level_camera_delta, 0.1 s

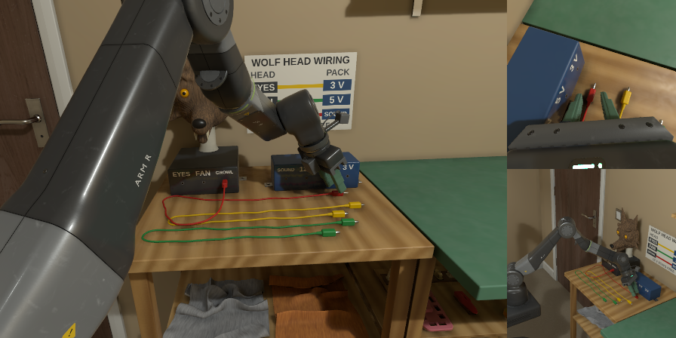R 193 314 728, 44 87 23, 46 0 -89, 34. Camera 347, -1 34 94, 100 3 0

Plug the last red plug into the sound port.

R503514503
